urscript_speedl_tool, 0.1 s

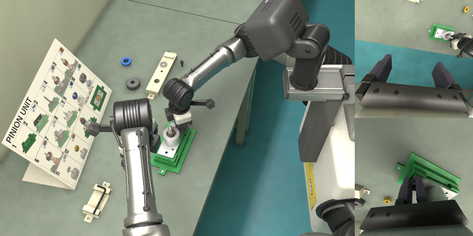R -66 1216 793, 0 100 0, 30 0 -95, 12. L -143 886 500, -4 100 8, 34 -6 94, 94. Base. Camera 1285, -5 83 56, 100 6 0

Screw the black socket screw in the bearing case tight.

speedl(in_tool([-0.004, -0.001, 0.000, -0.02, 0.01, 0.05]), a=5) # right
rq_move(182) # right
speedl(in_tool([0.000, 0.000, 0.000, 0.00, 0.00, 0.00]), a=5) # left
rq_move(0) # left
set_base([0.000, 0.000, 0.00])
